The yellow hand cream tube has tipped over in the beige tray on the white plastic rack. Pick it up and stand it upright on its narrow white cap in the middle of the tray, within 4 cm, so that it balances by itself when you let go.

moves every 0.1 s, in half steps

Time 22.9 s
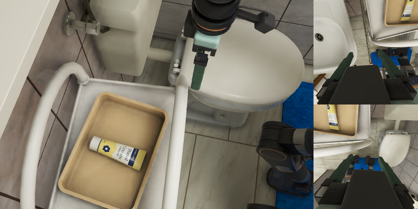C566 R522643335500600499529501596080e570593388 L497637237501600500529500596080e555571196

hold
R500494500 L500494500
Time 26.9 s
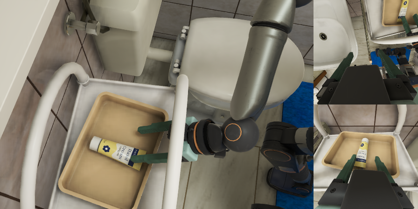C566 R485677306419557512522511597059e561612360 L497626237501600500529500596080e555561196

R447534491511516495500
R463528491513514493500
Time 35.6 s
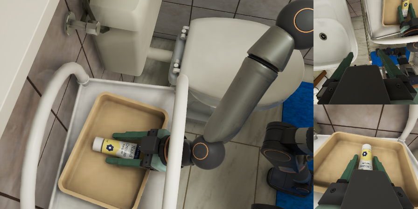C566 R472684307416551519522500597047e564620343 L497626237501600500529500596080e555561196

R500500500500500500496
hold
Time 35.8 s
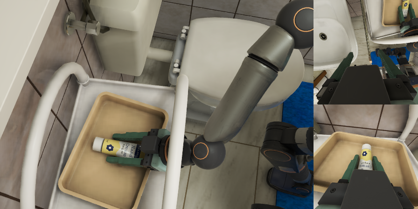C566 R472684307416551519523500597044e564620343 L497626237501600500529500596080e555561196

R500500500500500500496
hold
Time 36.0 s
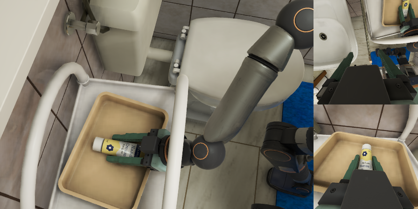C566 R472684307416551519523500597039e564620343 L497626237501600500529500596080e555561196

R500500500500500500496
hold
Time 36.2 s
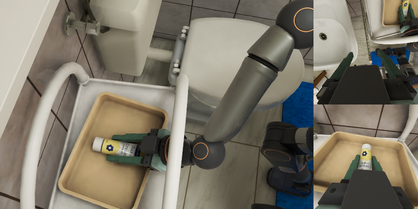C566 R472684307416551519523500597037e564620343 L497626237501600500529500596080e555561196

R500500500500500500496
hold
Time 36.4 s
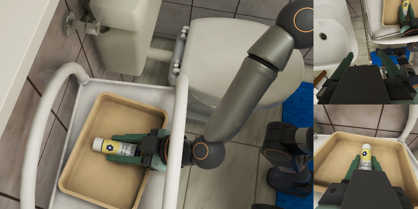C566 R472684307416551519523500597036e564620343 L497626237501600500529500596080e555561196

hold
R500500500500500500496
hold
R500500500500500500496
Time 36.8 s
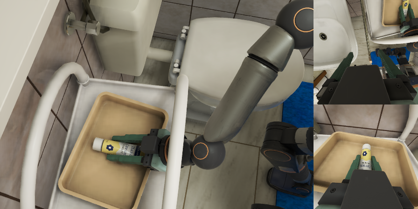C566 R472684307416551519523500597034e564620343 L497626237501600500529500596080e555561196

hold
hold
R498492504502502502496
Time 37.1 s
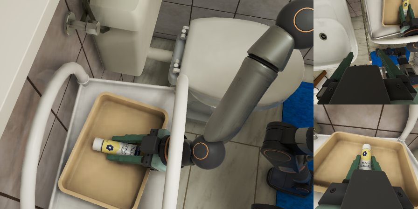C566 R472684307416551520523500597033e564620343 L497626237501600500529500596080e555561196

R497484506501504506500
R497470510503506510500
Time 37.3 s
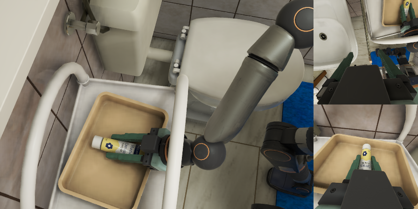C566 R472682308415548521524500597032e564619343 L497626237501600500529500596080e555561196

R497458516505508514500
R504448520508512519500
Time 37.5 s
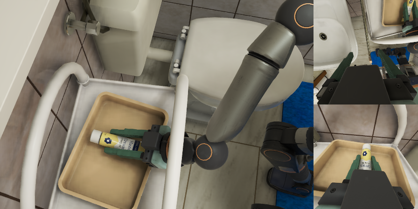C566 R472677310413543525528499596032e563617343 L497626237501600500529500596080e555561196

R516442526510518521500
R538444524510522523500
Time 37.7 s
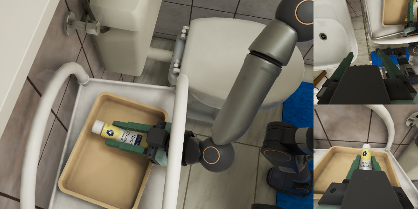C566 R473672312412536531533498594032e562615344 L497626237501600500529500596080e555561196

R564452522508528521500
R589464514501530512500e498498500
